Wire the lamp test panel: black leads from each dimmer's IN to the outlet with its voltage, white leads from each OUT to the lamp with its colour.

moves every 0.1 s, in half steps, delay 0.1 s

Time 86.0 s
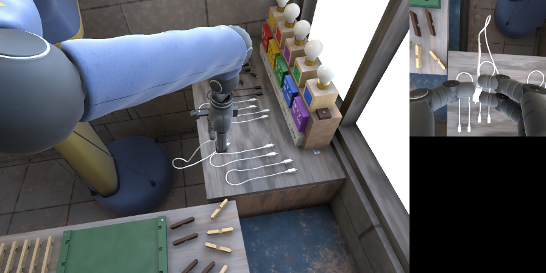C553 R499683378490600499487500599004t500485659i515509659m485513660e452543303

R584520521502500487500
R583520528501500490500
R582520534501500490500
R578520540
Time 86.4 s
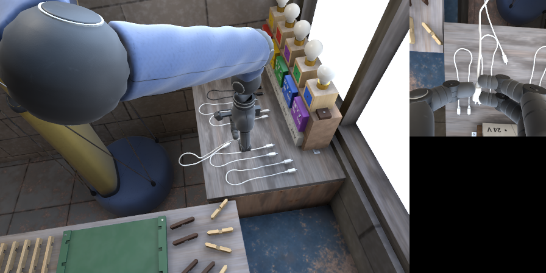C553 R515688382496600499487500599004t500485659i515509659m485513660e461543309

R573518546501500495500
R568516551501500495500
R557514548
R548510544
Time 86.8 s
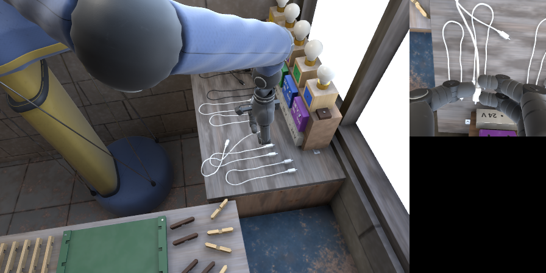C553 R531693391499600500487500599004t500485659i515509659m485513660e474543321

R536506535
R523502524
R512500514
hold
